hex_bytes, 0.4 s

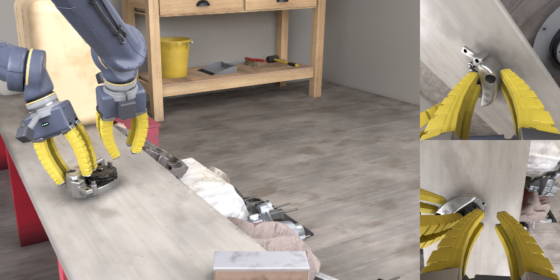R -194 368 1063, -8 95 30, 90 -6 43, 24. L -287 407 1017, 34 94 -2, -93 34 15, 41. Camera 441, -1 31 95, 100 2 0

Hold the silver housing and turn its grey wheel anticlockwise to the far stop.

7CA8E45A67EF7FC8097378018008008008008007DB
